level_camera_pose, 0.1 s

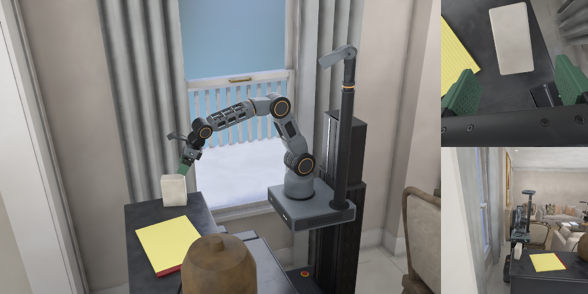R -198 711 1472, -50 87 0, -2 -1 100, 94. Camera 891, -2 40 92, 100 5 0
R451678618450587500498499600094

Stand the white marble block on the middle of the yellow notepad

R447684618
